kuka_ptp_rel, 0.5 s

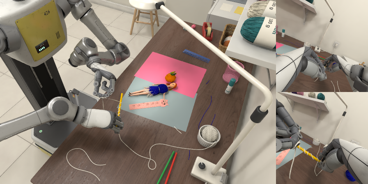R joints 46 72 -63 128 21 -40 82, 620 -186 127, 24 34 -91, 92 23 33, 3, tips 17 41 134, 25 60 135, 6 61 135, -11 56 132. L joints 42 12 -59 128 -7 -88 122, 531 -141 196, 29 -81 -50, -94 -34 0, 0, tips 19 -46 122, 20 -56 122, 7 -48 68, -11 -47 60. Torso joints 606. Camera 904 -530 833, -31 58 -76, 88 48 0

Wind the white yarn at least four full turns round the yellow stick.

R: PTP_REL {A1 -0.11, A2 -0.04, A3 0.02, A4 -0.01, A5 -0.14, A6 0.01, A7 0.03}
R: GRIP(0.0)
L: PTP_REL {A1 2.37, A2 4.57, A3 10.88, A4 -10.04, A5 10.65, A6 12.27, A7 -6.52}
